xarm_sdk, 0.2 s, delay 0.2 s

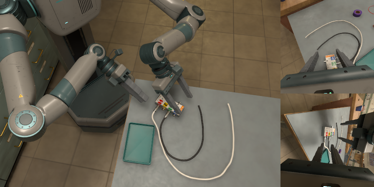R 568 -21 70, 80 23 -56, 55 11 83, 30. L 694 84 73, 58 14 -80, 24 -97 1, 77. Camera 908 -298 911, -38 29 -88, 66 75 -3
right.set_servo_cartesian([567.5, -21.2, 69.8, 124.0, -2.3, 104.7])
right.set_gripper_position(199)
left.set_servo_cartesian([694.0, 84.4, 73.4, 179.2, -36.9, 14.5])
left.set_gripper_position(511)

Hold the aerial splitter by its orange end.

right.set_servo_cartesian([569.6, -9.6, 57.5, 123.9, 1.1, 103.7])
left.set_servo_cartesian([690.3, 75.5, 59.9, 180.2, -35.0, 15.4])
left.set_gripper_position(491)
